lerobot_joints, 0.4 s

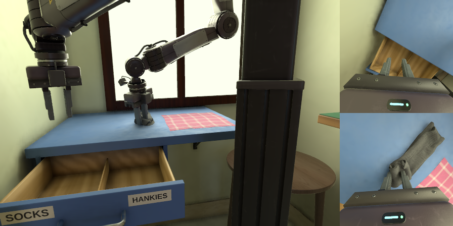R joints -5 17 -44 85 6 -75 47, 321 -122 759, 5 -19 -98, -13 -97 18, 25. L joints -18 3 -3 103 -23 -79 0, 362 179 842, 8 -4 -100, -45 -89 0, 30. Torso joints 895. Base. Camera -121 486 941, 46 -87 -21, -89 -46 -3
{"right_j1.pos": -5.0, "right_j2.pos": 16.9, "right_j3.pos": -44.0, "right_j4.pos": 85.2, "right_j5.pos": 5.6, "right_j6.pos": -75.5, "right_j7.pos": 47.1, "right_grip.pos": 23, "left_j1.pos": -17.9, "left_j2.pos": 3.2, "left_j3.pos": -3.4, "left_j4.pos": 102.7, "left_j5.pos": -23.0, "left_j6.pos": -79.1, "left_j7.pos": 0.5, "left_grip.pos": 27, "t1.pos": 894.8, "forward.pos": 0.0, "left.pos": 0.0, "turn_left.pos": 0.0}

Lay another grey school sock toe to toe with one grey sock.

{"right_j1.pos": -6.5, "right_j2.pos": 17.4, "right_j3.pos": -41.5, "right_j4.pos": 85.5, "right_j5.pos": 4.4, "right_j6.pos": -74.1, "right_j7.pos": 46.2, "right_grip.pos": 14, "left_j1.pos": -17.8, "left_j2.pos": 3.2, "left_j3.pos": -3.4, "left_j4.pos": 102.7, "left_j5.pos": -23.0, "left_j6.pos": -79.2, "left_j7.pos": 0.5, "left_grip.pos": 27, "t1.pos": 894.3, "forward.pos": 0.0, "left.pos": 0.1, "turn_left.pos": 0.0}
